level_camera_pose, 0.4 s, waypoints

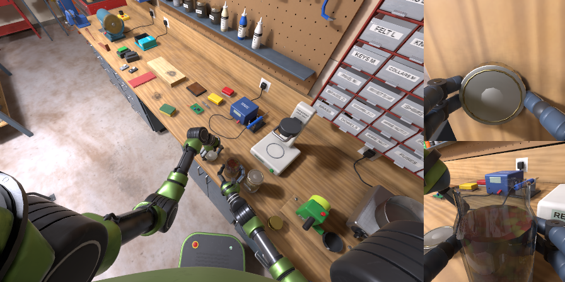R 100 800 364, 13 14 98, 99 0 -13, 69, tips 0 -41 145, 12 45 146, -12 45 146. L -2 848 464, -2 100 -1, 92 2 38, 62, tips 0 39 145, 12 -41 147, -12 -41 147. Camera 866, 0 84 55, 100 0 0
R525700341513514598599500487069t500500500i500500500m500500500 L500712366498600499592502538062t500500500i500500500m500500500

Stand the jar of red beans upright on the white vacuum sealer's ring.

R525686341513514598599500487054t500533490i500470495m500470495 L500697366498600499592503539048t500467490i500530493m500529494
